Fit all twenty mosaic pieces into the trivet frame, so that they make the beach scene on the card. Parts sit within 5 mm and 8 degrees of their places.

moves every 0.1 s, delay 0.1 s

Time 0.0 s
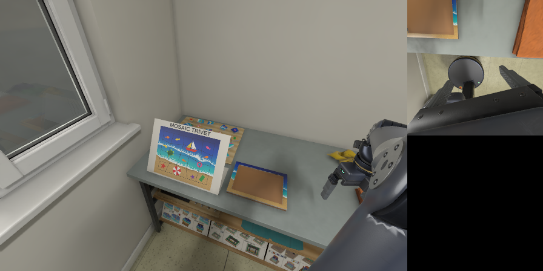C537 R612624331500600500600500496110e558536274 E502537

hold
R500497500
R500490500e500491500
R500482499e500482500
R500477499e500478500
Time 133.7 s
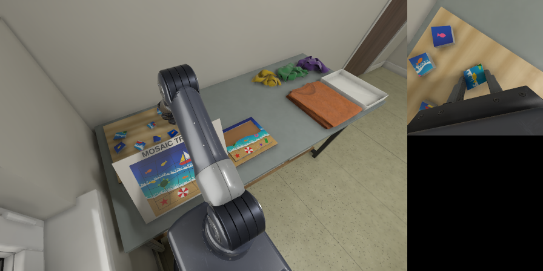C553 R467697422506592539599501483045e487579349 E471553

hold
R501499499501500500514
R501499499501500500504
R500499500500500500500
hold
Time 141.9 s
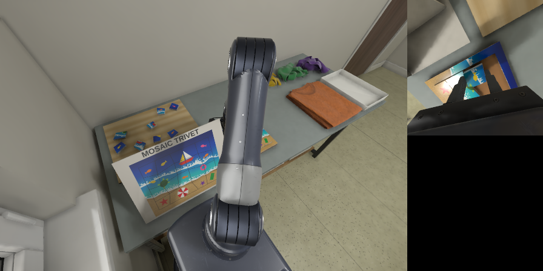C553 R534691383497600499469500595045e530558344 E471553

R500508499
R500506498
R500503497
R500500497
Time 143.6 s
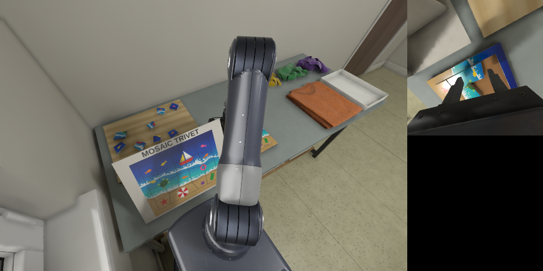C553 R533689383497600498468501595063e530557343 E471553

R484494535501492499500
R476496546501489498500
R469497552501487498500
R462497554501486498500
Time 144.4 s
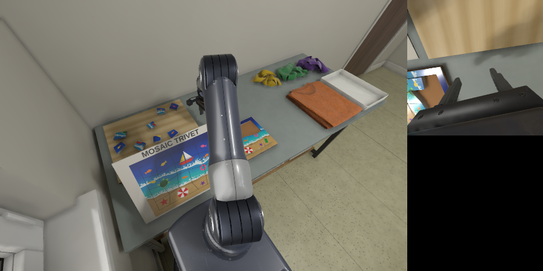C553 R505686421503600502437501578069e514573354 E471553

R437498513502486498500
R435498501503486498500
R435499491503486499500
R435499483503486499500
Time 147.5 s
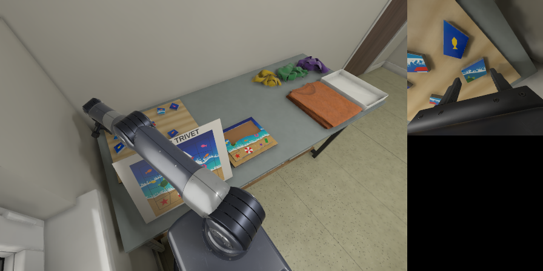C553 R392692397501598521400501501069e454607333 E471553

R501509500
R502505500
hold
hold
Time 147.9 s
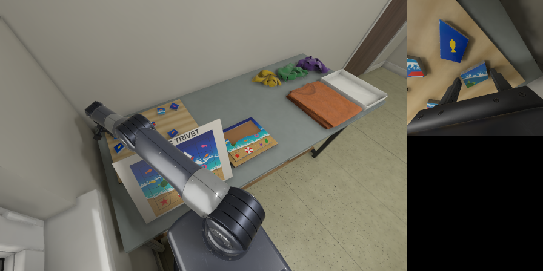C553 R392695397501598521400501501069e453610334 E471553

R501499499501500500484
hold
hold
hold
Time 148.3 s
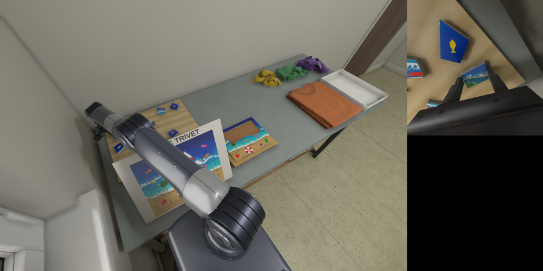C553 R392695397501598522400501501058e453609333 E471553

R501497500
R501491500500500500494
R501485500
R501488499
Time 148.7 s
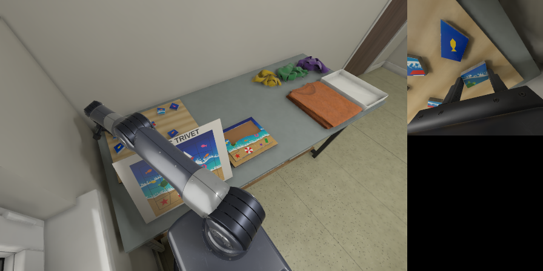C553 R392693397501598522400501501058e453609333 E471553

hold
hold
hold
R505495500500501501500
R511492501500504501500
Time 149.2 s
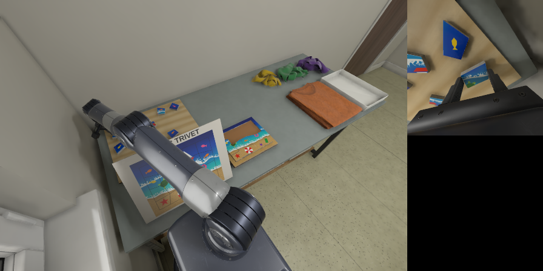C553 R392691397501598521400501501058e453607333 E471553

R525491504500512500500
R540493506499519500500
R554494508499526500500
R564495511500531500500
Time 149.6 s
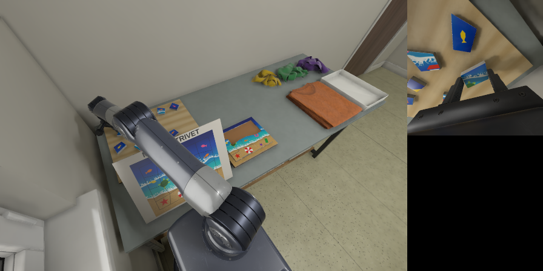C553 R402688398504598521402500518058e458596335 E471553

R568495513500533500500
R567495513500533500500
R569496514500534499500
R568497513499533499500
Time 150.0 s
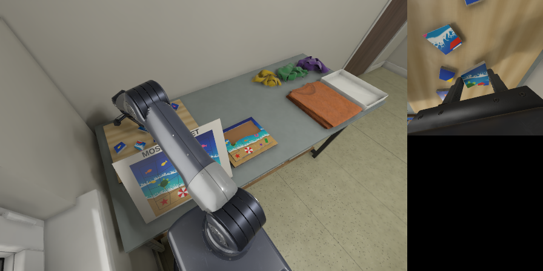C553 R427687403512598517418500557058e469583340 E471553

R569498513499533500500
R569497512500533500500
R569498509500534499500
R569498507500534499500
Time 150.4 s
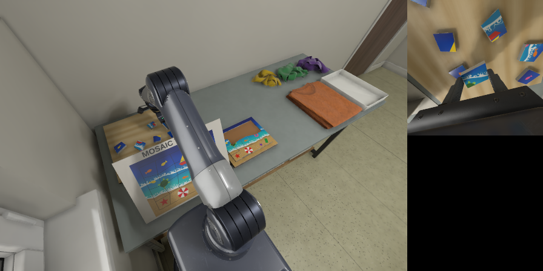C553 R460686409519598507462500592058e483578346 E471553

R569499503500533500500
R569499499500533500500
R569499495500533500500
R568500491500532500500
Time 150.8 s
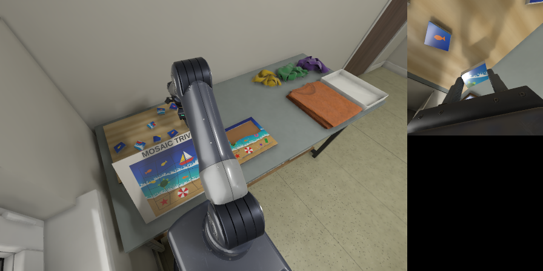C553 R491686411520598497513500599058e498574351 E471553

R568500485500533499500
R566500479500533499500
R563501474500533500500
R558501471500532500500
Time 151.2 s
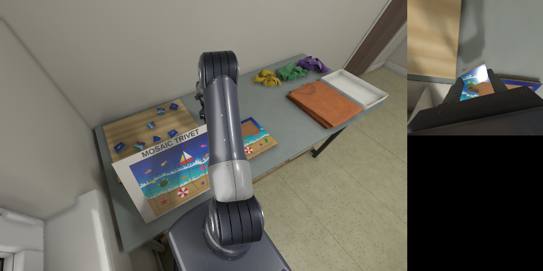C553 R520686404517598487559500580058e516569352 E471553

R551502470499528500500
R539503474499522500500
R524505482500515500500
R511506491500507499500
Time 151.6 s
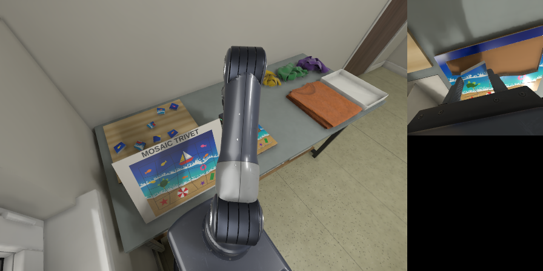C553 R542688392509598481587501549058e530566350 E471553

R504504496500502499500
hold
hold
hold
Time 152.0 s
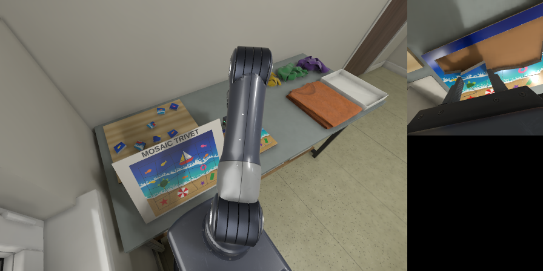C553 R545689390509598481590500543058e532566349 E471553

hold
hold
R499500499
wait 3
R500502499
R500505499
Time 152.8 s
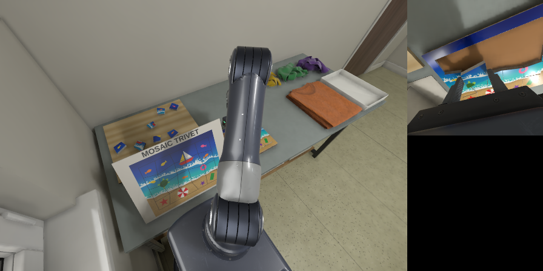C553 R544690390509598481590500543058e532566350 E471553

R500507499
R500507499
R500505497
R500503495
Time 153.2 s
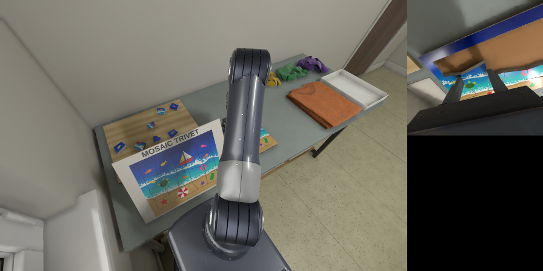C553 R544692390509598480590500543058e532568351 E471553

hold
hold
hold
R500499499500500500514
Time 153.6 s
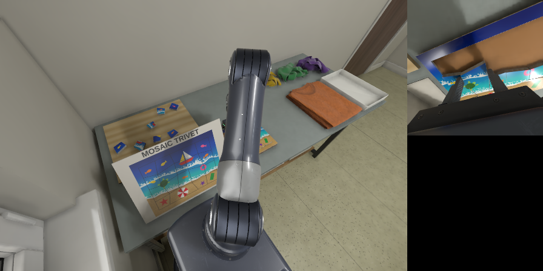C553 R544694389509598481590500543058e533568351 E471553

R500499499500500500504
hold
hold
R500496499
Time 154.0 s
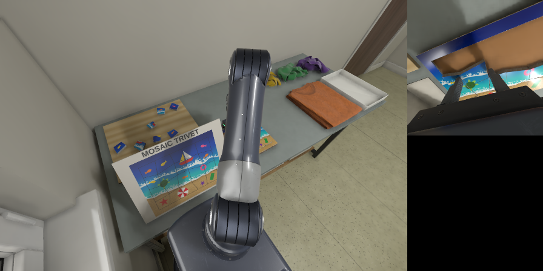C553 R544693388509598481590500543062e533568351 E471553

R500488499
R499484501500501500487
R497486503
R491491512501504501500
